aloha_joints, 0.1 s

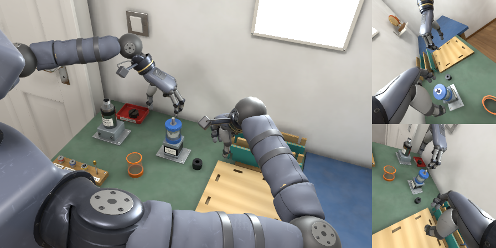R joints 67 60 -64 107 80 -62 1, 541 -219 200, 0 0 -100, 72 69 0, 50, tips 15 14 124, 24 79 125, 6 79 125, -10 41 66, -21 39 60. L joints 86 25 -84 78 102 -60 -29, 591 8 214, 0 0 -100, -22 98 0, 72, tips 15 -3 125, 24 -90 126, 6 -90 125, -10 -41 64, -22 -39 57. Torso joints 733. Base. Camera -116 -455 849, 68 37 -64, 49 -87 2
[1.501, 0.437, -1.470, 1.357, 1.785, -1.047, -0.508, 0.75, 0.015, -0.003, 0.125, 0.024, -0.090, 0.126, 0.006, -0.090, 0.125, -0.010, -0.041, 0.064, -0.022, -0.039, 0.057, 1.175, 1.040, -1.123, 1.870, 1.401, -1.081, 0.015, 0.52, 0.015, 0.014, 0.124, 0.024, 0.079, 0.125, 0.006, 0.079, 0.125, -0.010, 0.041, 0.066, -0.021, 0.039, 0.060, 0.733, 0.000, 0.000, 0.000]

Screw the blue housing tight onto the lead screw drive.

[1.565, 0.534, -1.492, 1.508, 1.776, -1.037, -0.357, 0.76, 0.016, -0.002, 0.125, 0.024, -0.091, 0.126, 0.006, -0.091, 0.125, -0.010, -0.041, 0.066, -0.021, -0.039, 0.058, 1.182, 1.040, -1.120, 1.868, 1.407, -1.089, 0.013, 0.52, 0.016, 0.014, 0.124, 0.024, 0.079, 0.125, 0.006, 0.079, 0.125, -0.010, 0.041, 0.065, -0.021, 0.039, 0.059, 0.728, 0.000, 0.000, 0.000]
